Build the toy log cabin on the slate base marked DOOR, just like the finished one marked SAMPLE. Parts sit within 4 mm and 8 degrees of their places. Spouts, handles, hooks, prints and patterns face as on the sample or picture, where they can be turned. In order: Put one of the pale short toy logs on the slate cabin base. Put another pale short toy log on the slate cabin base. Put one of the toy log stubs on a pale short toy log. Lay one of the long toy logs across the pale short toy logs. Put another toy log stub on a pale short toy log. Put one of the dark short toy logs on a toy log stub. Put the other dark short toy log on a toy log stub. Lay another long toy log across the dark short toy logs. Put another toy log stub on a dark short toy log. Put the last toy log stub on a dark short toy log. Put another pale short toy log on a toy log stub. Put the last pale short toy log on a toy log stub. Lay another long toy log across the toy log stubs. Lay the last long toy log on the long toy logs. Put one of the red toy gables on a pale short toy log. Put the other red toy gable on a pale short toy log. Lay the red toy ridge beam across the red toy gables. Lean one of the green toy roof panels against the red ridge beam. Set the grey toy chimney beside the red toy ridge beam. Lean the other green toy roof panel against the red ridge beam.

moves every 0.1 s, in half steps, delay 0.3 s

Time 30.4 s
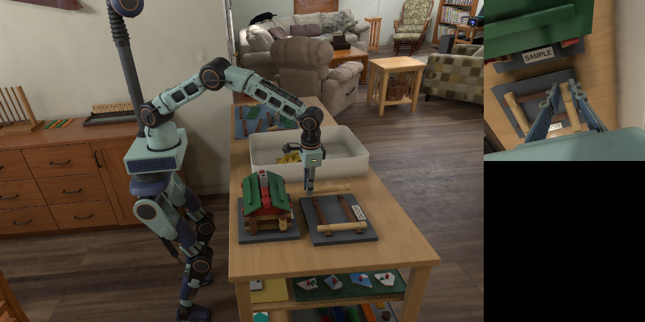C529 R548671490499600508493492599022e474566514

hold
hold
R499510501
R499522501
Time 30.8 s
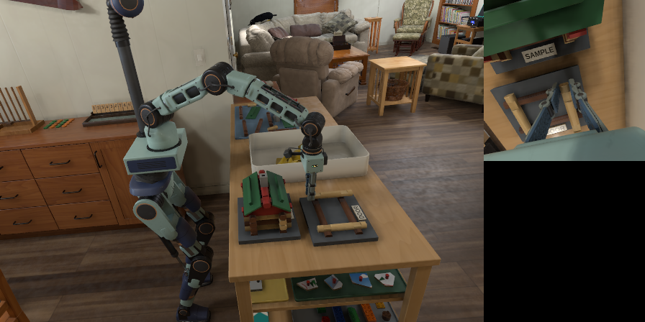C529 R549674489499600507495493600022e475568514

R499528501
R499524501
R499520501
R500514500
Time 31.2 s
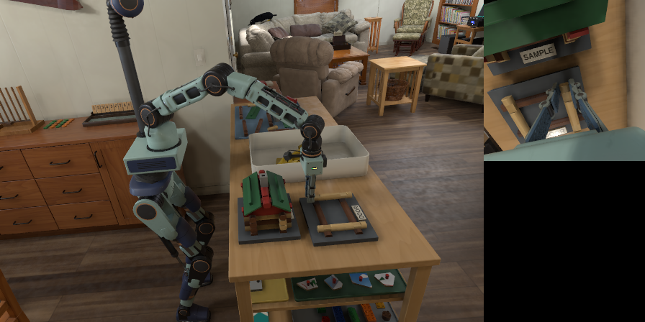C529 R549677489499600507495493600022e476569513

hold
hold
hold
R500500500500500500510
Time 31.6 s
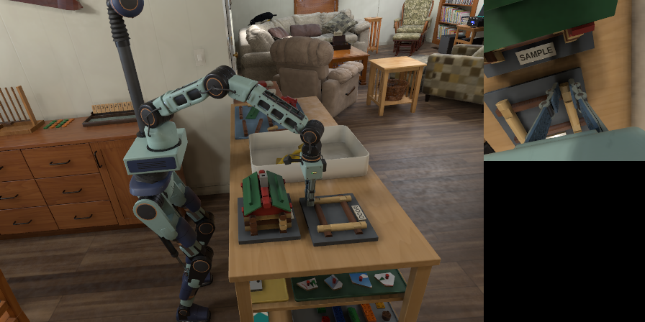C529 R548681489499600507495493600022e476571513

hold
hold
hold
R500488500
R500468503
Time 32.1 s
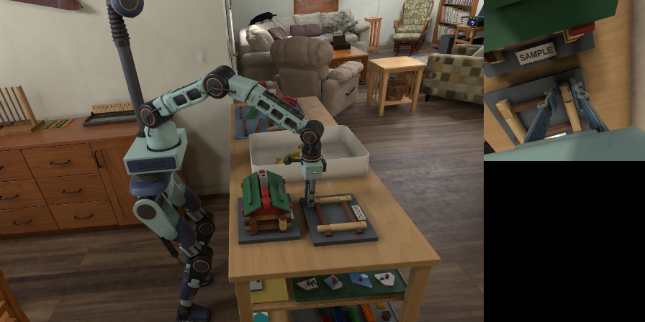C529 R548681489499600507495493600032e476571513

R498450521501498499500
R496444554501494499500
R494448583501492499500
R492456607501492499500
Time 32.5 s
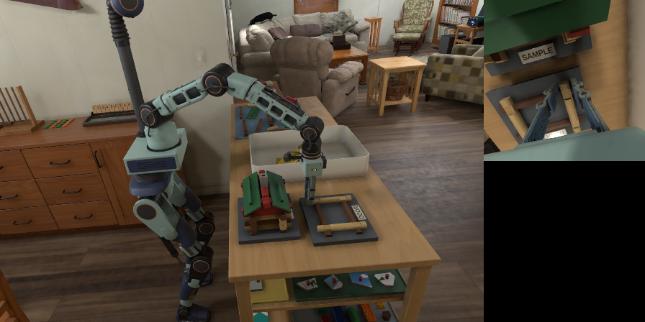C529 R548676489500600507495493600033e476570513

R491462614503492500500
R492462619504490499500
R489468619504490499500
R489476621503490497500
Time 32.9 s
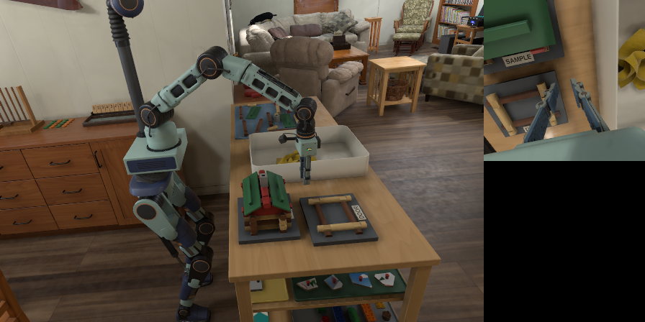C529 R546666509501600508489492599033e471557521

R490484626503490497500
R490490626504492499500
R490494623503492500500
R490498623501490499500
